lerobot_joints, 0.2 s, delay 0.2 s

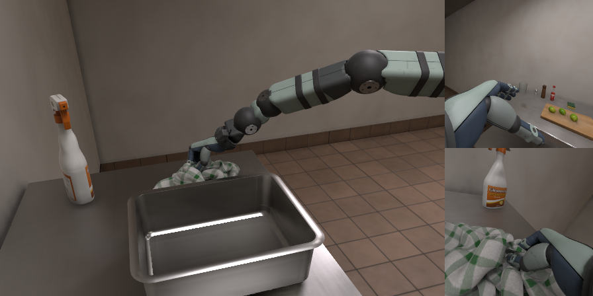R joints 110 57 -49 47 -21 -1 68, 360 -845 934, 51 -11 -85, -13 -99 6, 0, tips 14 31 105, 19 44 106, 1 42 106, -10 38 102. L joints 146 57 42 125 5 17 -3, 526 97 1211, 30 -84 -45, -94 -17 -30, 81, tips 13 10 103, 18 -89 104, 3 -89 105, -11 -90 102. Torso joints 744. Camera 1036 -329 1414, -77 -48 -43, -51 86 -4
{"right_j1.pos": 109.6, "right_j2.pos": 57.1, "right_j3.pos": -49.1, "right_j4.pos": 46.7, "right_j5.pos": -20.7, "right_j6.pos": -0.8, "right_j7.pos": 68.2, "right_grip.pos": 0, "right_thumb_x.pos": 13.9, "right_thumb_y.pos": 31.4, "right_thumb_z.pos": 105.1, "right_index_x.pos": 18.9, "right_index_y.pos": 44.4, "right_index_z.pos": 106.2, "right_middle_x.pos": 1.2, "right_middle_y.pos": 42.1, "right_middle_z.pos": 105.6, "right_ring_x.pos": -10.3, "right_ring_y.pos": 38.0, "right_ring_z.pos": 101.9, "left_j1.pos": 145.7, "left_j2.pos": 57.0, "left_j3.pos": 42.0, "left_j4.pos": 125.2, "left_j5.pos": 5.2, "left_j6.pos": 16.9, "left_j7.pos": -3.0, "left_grip.pos": 100, "left_thumb_x.pos": 12.6, "left_thumb_y.pos": 10.3, "left_thumb_z.pos": 103.3, "left_index_x.pos": 17.8, "left_index_y.pos": -89.0, "left_index_z.pos": 104.3, "left_middle_x.pos": 3.3, "left_middle_y.pos": -89.5, "left_middle_z.pos": 105.3, "left_ring_x.pos": -10.6, "left_ring_y.pos": -90.1, "left_ring_z.pos": 102.1, "t1.pos": 743.8}

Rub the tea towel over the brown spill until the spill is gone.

{"right_j1.pos": 127.0, "right_j2.pos": 51.6, "right_j3.pos": -64.5, "right_j4.pos": 53.8, "right_j5.pos": -24.6, "right_j6.pos": -2.3, "right_j7.pos": 65.5, "right_grip.pos": 0, "right_thumb_x.pos": 16.8, "right_thumb_y.pos": 65.3, "right_thumb_z.pos": 85.8, "right_index_x.pos": 14.9, "right_index_y.pos": 22.4, "right_index_z.pos": 94.6, "right_middle_x.pos": 4.5, "right_middle_y.pos": 31.8, "right_middle_z.pos": 99.5, "right_ring_x.pos": -10.7, "right_ring_y.pos": 38.9, "right_ring_z.pos": 102.3, "left_j1.pos": 145.8, "left_j2.pos": 57.1, "left_j3.pos": 42.0, "left_j4.pos": 125.3, "left_j5.pos": 5.2, "left_j6.pos": 16.9, "left_j7.pos": -3.0, "left_grip.pos": 100, "left_thumb_x.pos": 12.6, "left_thumb_y.pos": 10.3, "left_thumb_z.pos": 103.3, "left_index_x.pos": 17.8, "left_index_y.pos": -89.0, "left_index_z.pos": 104.3, "left_middle_x.pos": 3.3, "left_middle_y.pos": -89.5, "left_middle_z.pos": 105.3, "left_ring_x.pos": -10.6, "left_ring_y.pos": -90.1, "left_ring_z.pos": 102.1, "t1.pos": 743.9}
